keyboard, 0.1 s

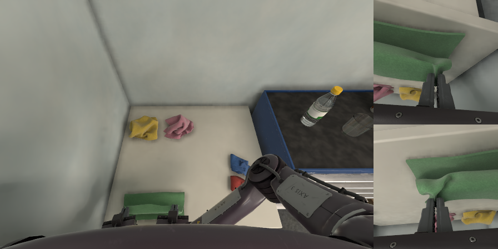R -48 771 134, 0 72 70, -100 0 1, 3. L -245 771 124, -14 72 68, -98 0 -20, 4. Base. Head 0 54. Camera 1644, 0 81 58, 100 0 0

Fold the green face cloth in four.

R> r7 w7 i1 x3 L> r8 w7 x4
